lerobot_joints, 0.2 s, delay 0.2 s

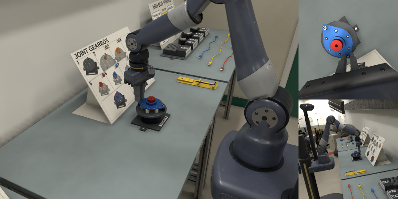R joints 7 33 88 0 59 -169, 505 -57 92, 0 -1 -100, 31 95 -1, 14. Torso joints 489. Base. Camera 114 700 584, 36 -78 -51, -91 -42 0
{"j1.pos": 7.2, "j2.pos": 33.3, "j3.pos": 87.9, "j4.pos": -0.4, "j5.pos": 58.5, "j6.pos": -168.9, "grip.pos": 12, "t1.pos": 489.1, "forward.pos": 0.0, "left.pos": 0.0, "turn_left.pos": 0.0}

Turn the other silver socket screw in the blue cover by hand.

{"j1.pos": 7.1, "j2.pos": 33.4, "j3.pos": 87.7, "j4.pos": -0.4, "j5.pos": 58.7, "j6.pos": -167.8, "grip.pos": 6, "t1.pos": 489.1, "forward.pos": 0.0, "left.pos": 0.0, "turn_left.pos": 0.0}
